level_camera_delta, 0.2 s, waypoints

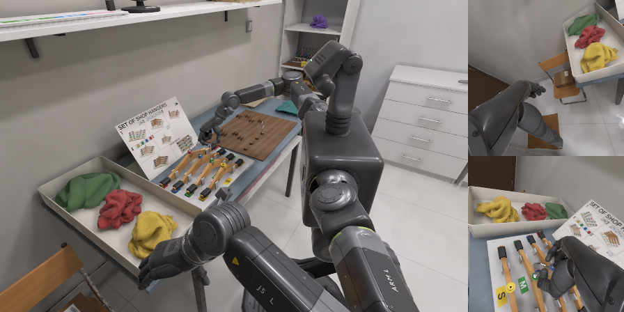R -109 618 979, 4 97 -25, -98 -1 -17, 8, tips 18 30 107, 18 61 108, 7 44 65, -10 40 58, -22 40 52. L -118 512 298, 0 100 0, 98 0 -18, 96, tips 15 12 123, 21 -106 124, 4 -106 125, -13 -107 122, -28 -104 102. Base. Camera 806, 0 57 82, 100 0 0

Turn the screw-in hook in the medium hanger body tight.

R500500500500500500503t500499499i500503500m499500506r500500505l501499504 L500500500 B500500500
